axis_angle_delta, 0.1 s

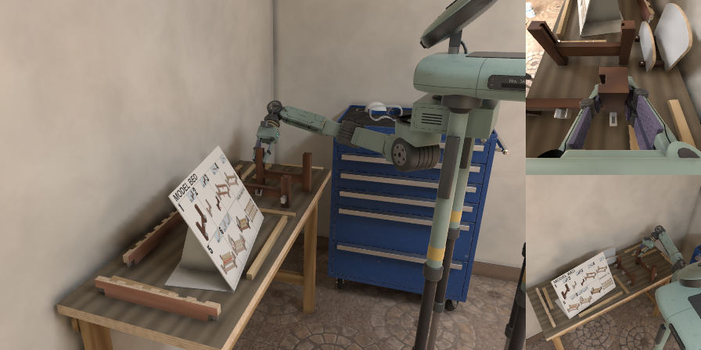R 842 -47 119, -15 74 -66, 98 19 0, 30. Base. Camera -53 1269 660, 52 -77 -36, -83 -55 -2

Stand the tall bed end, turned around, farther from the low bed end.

position: -0.6 -0.6 1.9; rotation: 0.00 0.00 -1.00 3.5; gripper: 0.0
base: 0.0 0.0 0.0
